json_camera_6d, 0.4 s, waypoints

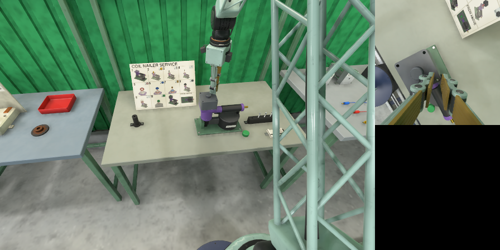R 144 -197 939, 1 68 73, 46 -66 60, 19. Camera 815, 0 -68 -73
{"arm": {"position": [0.144, -0.197, 0.939], "rotation": [-0.889, -0.331, 0.316, 0.457, -0.655, 0.601], "gripper": 0.019}}

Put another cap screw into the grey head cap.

{"arm": {"position": [0.145, -0.205, 0.930], "rotation": [-0.889, -0.330, 0.316, 0.457, -0.655, 0.602], "gripper": 0.025}}
